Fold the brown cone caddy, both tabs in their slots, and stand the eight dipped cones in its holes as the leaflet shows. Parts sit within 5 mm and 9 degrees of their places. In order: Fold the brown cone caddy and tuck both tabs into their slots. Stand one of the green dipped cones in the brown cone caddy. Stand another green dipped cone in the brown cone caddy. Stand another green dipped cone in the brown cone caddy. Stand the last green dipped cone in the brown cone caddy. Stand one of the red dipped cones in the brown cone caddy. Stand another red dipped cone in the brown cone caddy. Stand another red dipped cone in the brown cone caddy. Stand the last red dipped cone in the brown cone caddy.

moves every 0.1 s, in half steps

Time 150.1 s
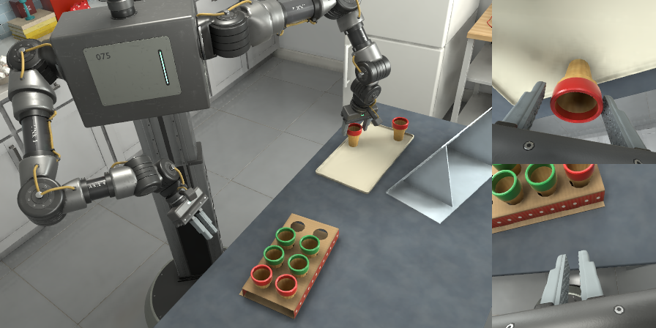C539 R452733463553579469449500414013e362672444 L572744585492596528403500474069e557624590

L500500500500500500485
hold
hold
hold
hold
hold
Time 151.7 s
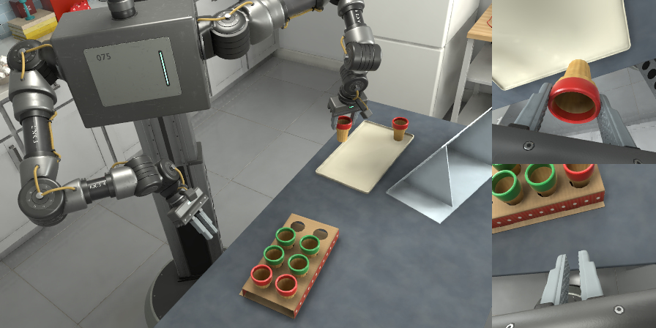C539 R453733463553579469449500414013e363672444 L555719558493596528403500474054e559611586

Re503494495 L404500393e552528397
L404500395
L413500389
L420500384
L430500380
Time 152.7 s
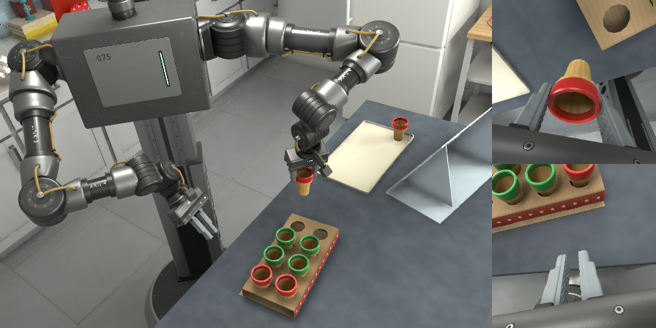C539 R452733463553579469449500414013e363672443 L518719497492596528403500474054e568629514

L460532390e455490375
L470558414e458518407
L484564452e470530445
L494552481e485528477
L500528500
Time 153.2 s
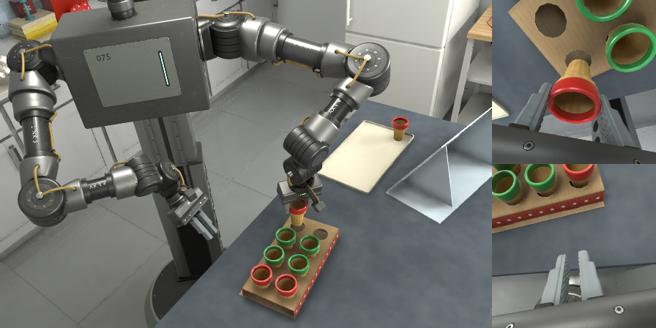C539 R452733463553579469449500414013e363671444 L512731482492595529403500474054e559631492

L501510504
hold
hold
hold
L498506500
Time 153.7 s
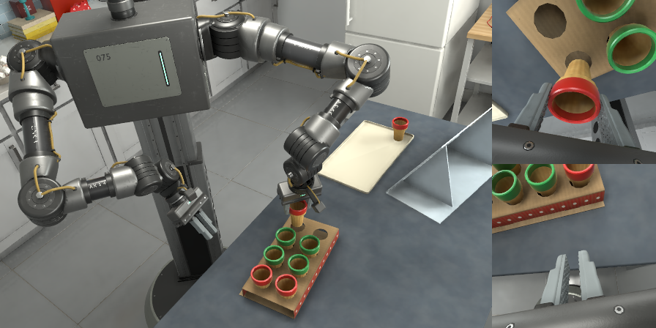C539 R452733463553579469449500414013e363671444 L512732482492596528403500474054e559632492

L498514498
L498528498
L498538498
L498544500
L500542498
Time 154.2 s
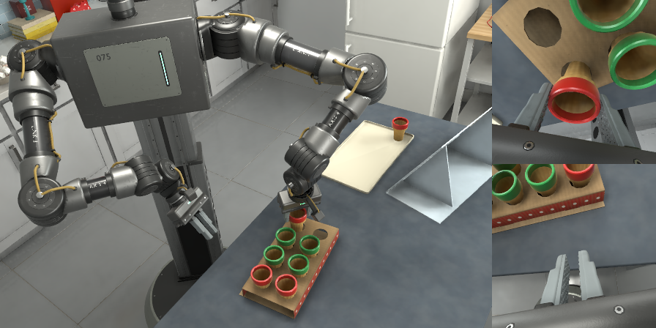C539 R452733463553579469449500414013e363671444 L512740482492596528403500474054e557637491

L500534500
L500522500
L500510500
hold
hold
L498500500500498500514
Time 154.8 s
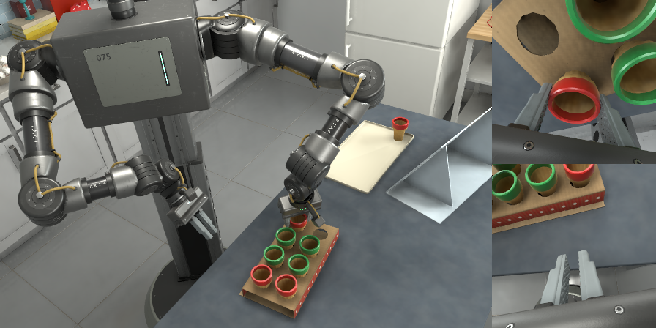C539 R452733463553579469449500414013e363671444 L512745482492596528403500474054e556640490

hold
L500500500500500500500
hold
hold
hold
L500496500
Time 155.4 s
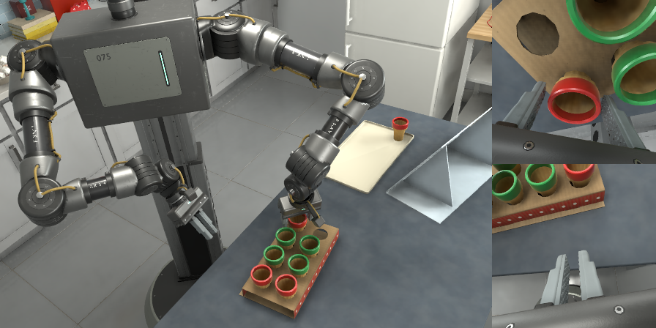C539 R452733463553579469449500414013e363671444 L512745482492596528404500474068e556640490

L500482500
L500460502
L508430511
L522412526e531442540
L551434557
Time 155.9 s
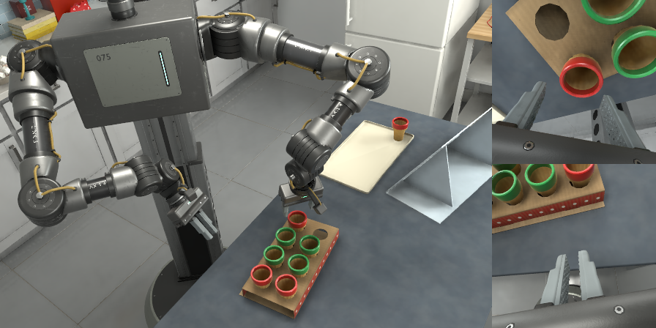C539 R452733463553579469449500414013e363671443 L514732484492596528404500474068e560633495

L577466586
L593492603
L596500605
L596502605
L591500603
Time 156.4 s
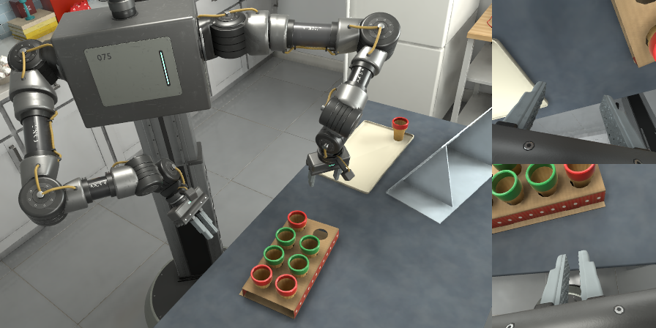C539 R453733463553579469449500414013e363671444 L537728508492596528404499474068e571628529

L591498603
L593498603
L596500605
L595502603
L595500603
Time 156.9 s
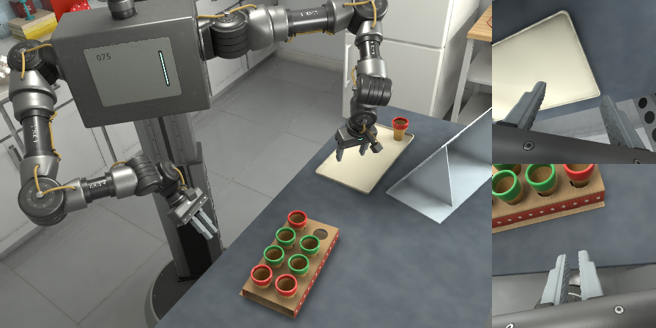C539 R452733463553579469449500414013e363671444 L561728534492596528404499473068e569624561

L593500601
L593498601e479486564
L595500603e482490551
L595500601e487492533
L595500601e494494518
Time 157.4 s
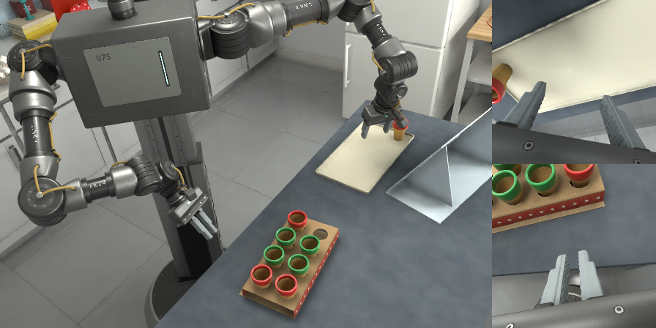C539 R452733463553579469449500414013e363672444 L585728560491596528404499473068e564620576

L593500601
L592502599
L587506594
L578512582
L556524554
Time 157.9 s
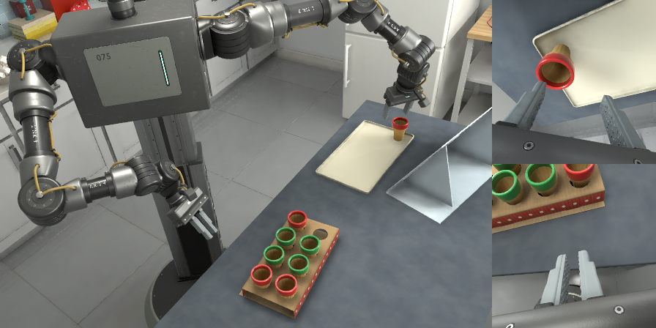C539 R452733463553579469449500414013e363671444 L608729585491596528404499473068e566622571

L531530522e514516450
L509522502e509500465
hold
L498502498
hold
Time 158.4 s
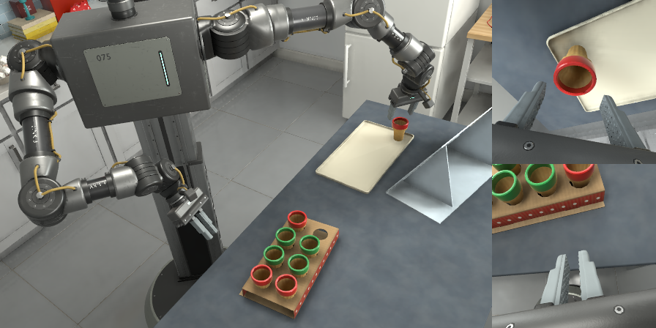C539 R452733463553579469449500414013e363671444 L612733588492596528404500474068e568624564

hold
hold
hold
L512504498499500496500e507498476
L512516498500500498500
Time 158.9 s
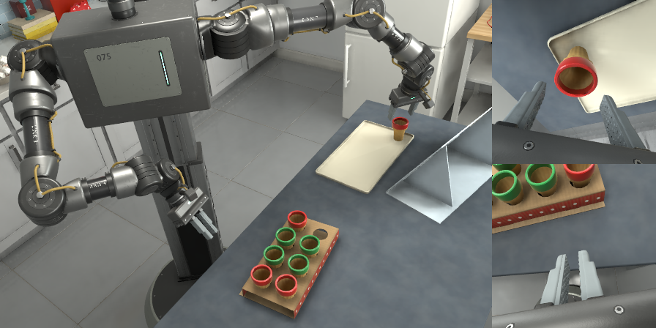C539 R452733463553579469449500414013e363671444 L613734588493596528404501473068e569624563

L506534499
L498548498
L498544500
L496532501
L496516503500500500500
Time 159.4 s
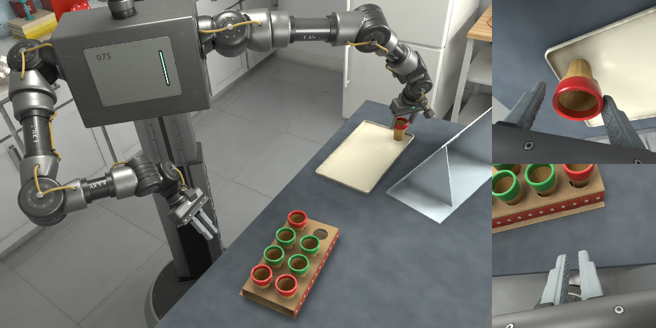C539 R453733463553579469449500414013e363671444 L613743588492596528404500474068e570633550

hold
hold
hold
hold
L500500500500500500485
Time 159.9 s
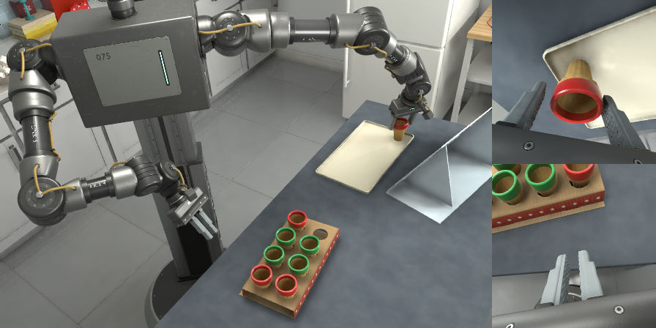C539 R452733463553579469449500414013e363671444 L613744588492596529404500474068e570634550

hold
hold
hold
hold
hold
L500482500
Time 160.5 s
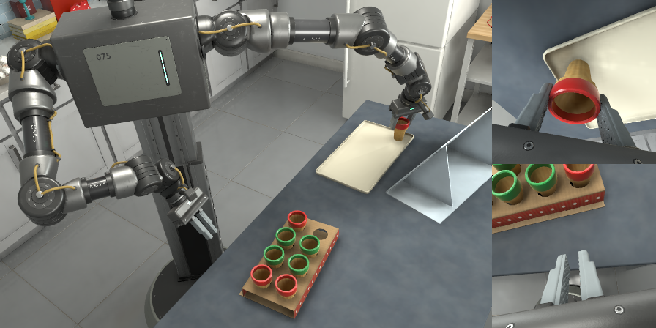C539 R452733463553579469449500414013e363671444 L613744588492596528404500474053e570634549

L500460500
Re502500500 L498430500e497424552
Re504500499 L491406496e492410557
L476396472500500500500
L457408442
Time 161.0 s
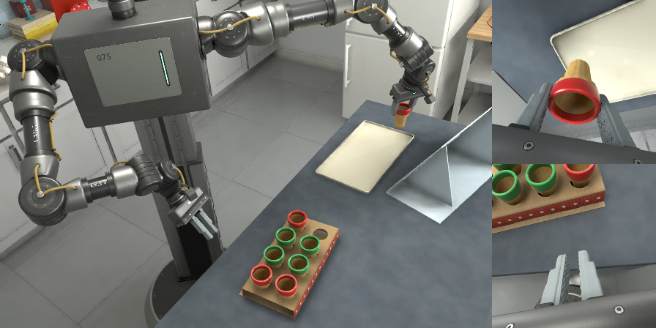C539 R453733463553579469449500414013e363671443 L611726586493596528404501473053e569614561

L433442416
L417476407
L399496411
L389502421
L381502431
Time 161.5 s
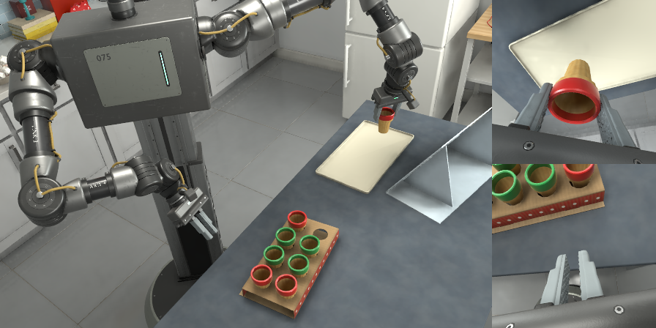C539 R452733463553579469449500414013e363671443 L589719565493596528403501474053e565601567

L376502436
L375500438
L374500437
L379502431
L382502427
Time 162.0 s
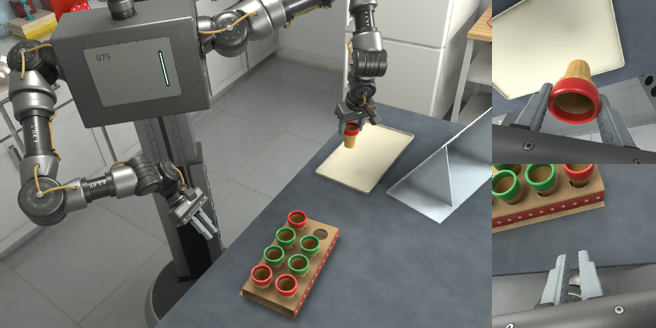C539 R452733463553579469449500414013e363671443 L558718549493596528404501474053e566602565

L391502421
L398500413
L408500401
L423500396500500502500
L445502405
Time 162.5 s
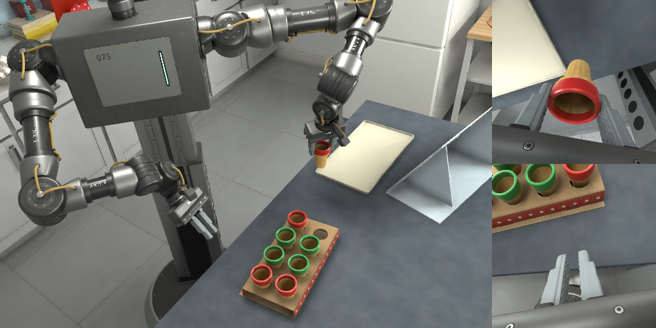C539 R452733463553579469449500414013e363671443 L534718526493596528404500474053e571622547

L468502425
L481502439e501528438
L486500444e497512435
L490498424e496500421
L494498395e490498402
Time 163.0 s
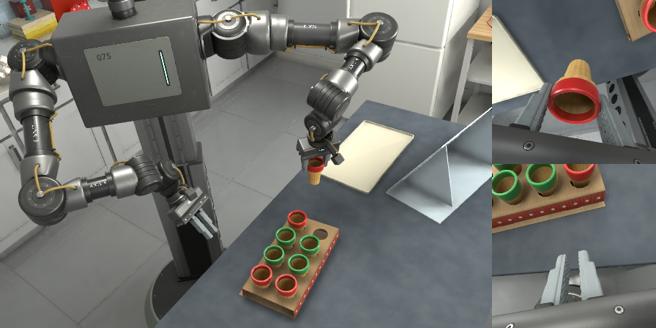C539 R452733464553579469449500414013e363671444 L528719509492596528404500473053e571631530

L498500372e483494391
L500504363e473486379
L500518375e468478388
L501546398e462484396
L502562430e467500423
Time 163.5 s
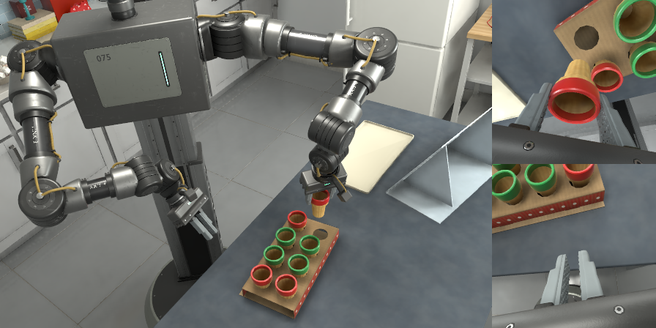C539 R452733463553579469449500414013e363672444 L528723477492595529404500473053e563628501

L501558465e478512455
L502542489e490516484
L502518500
hold
hold
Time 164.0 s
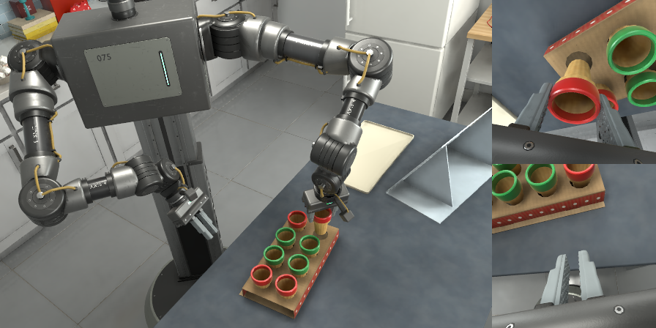C539 R453733463553579469449500414013e363672444 L528732473492596528404500474053e560630494

hold
L498506500
L498516500
L498528502
L498538502
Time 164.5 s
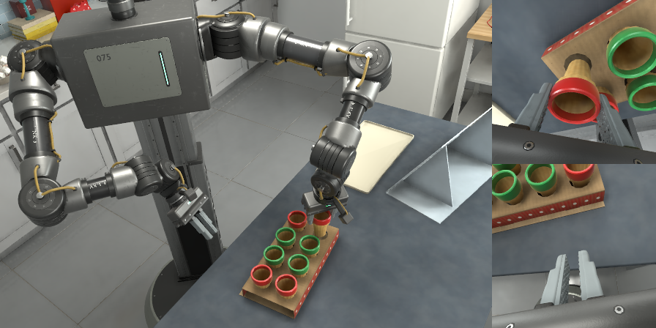C539 R452733463553579469449500414013e363672444 L528734473492596528404500474053e560632494

L498542500
L500542498
L500534500
L500522500
L500510500
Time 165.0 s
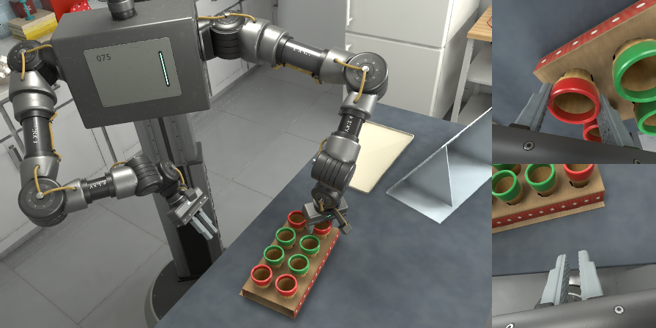C539 R452733463553579469449500414013e363672444 L528744473492596528404500473053e558637492

hold
L498500500
hold
hold
L500500500500500500515
hold
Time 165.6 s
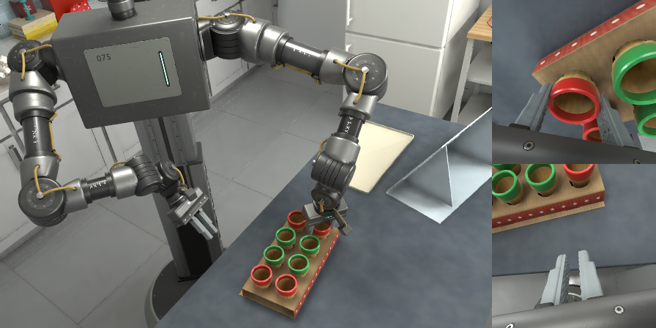C539 R452733463553579469449500414013e363672444 L528745473492596528404500474053e557638492

hold
hold
L500492500
L500478500
L500452500
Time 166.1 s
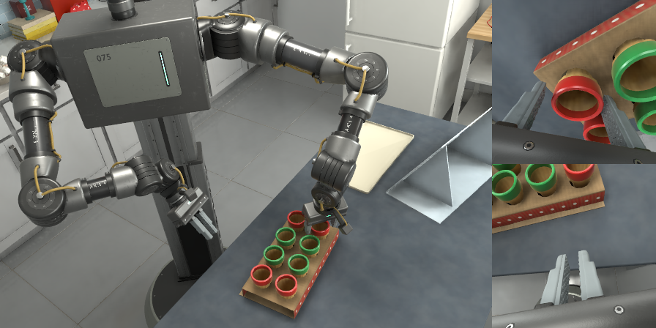C539 R452733463553579469449500414013e363672444 L528743473492596528404500474068e558637492

L500424498e513454512
L503404485
L510400459
L517412435e486438472
L522432420e474444452
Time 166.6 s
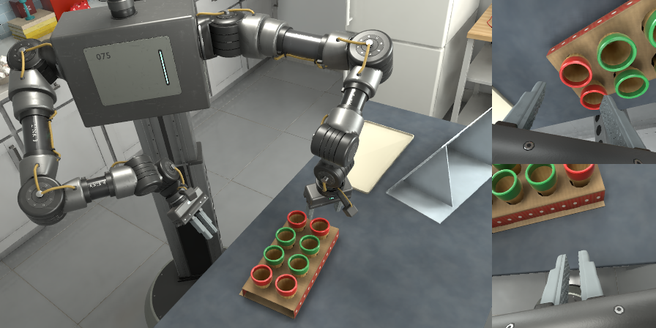C539 R452733463553579469449500414013e363672444 L530721466492596528404500473068e559623492

L521452426
L515468446
L508482472e485482479
hold
L500498500
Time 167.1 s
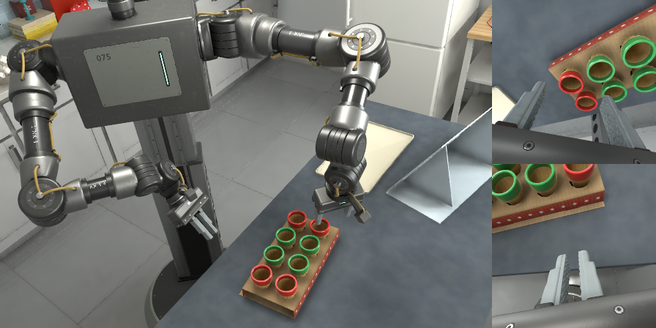C539 R452733463553579469449500414013e363672444 L533713454492596528404500473068e554617485

hold
hold
hold
L500500500
hold
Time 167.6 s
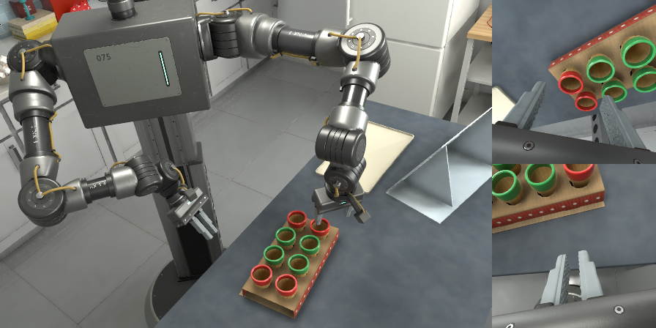C539 R452733463553579469449500414013e363672444 L533713454492596528404500474068e554617485

hold
hold
hold
hold
hold
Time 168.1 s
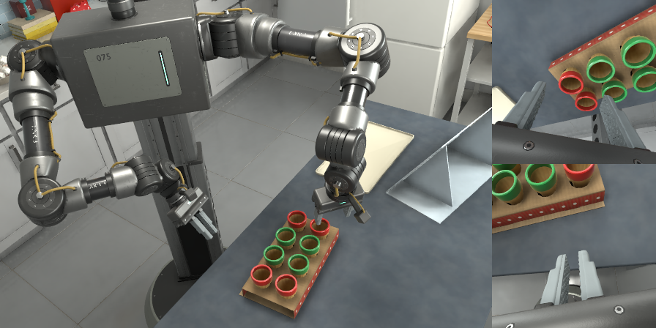C539 R452733463553579469449500414013e363672444 L533713454492596528404500474068e554617485

done
